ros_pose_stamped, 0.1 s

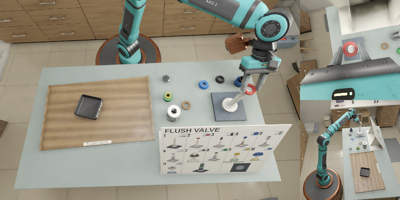R 869 97 1099, 43 -29 -85, -55 -84 0, 45. Base. Camera 868 -363 1688, -31 20 -93, 60 80 -3
pose: {position: {x: 0.8690, y: 0.0972, z: 1.0987}, orientation: {x: 0.923, y: -0.275, z: 0.259, w: 0.079}}
gripper: {position: 0.0451}
base: {forward: 0.0000, left: 0.0000, turn_left: 0.000}

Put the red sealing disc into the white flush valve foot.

pose: {position: {x: 0.8683, y: 0.0972, z: 1.0962}, orientation: {x: 0.923, y: -0.275, z: 0.259, w: 0.079}}
gripper: {position: 0.0348}
base: {forward: 0.0001, left: -0.0001, turn_left: 0.000}
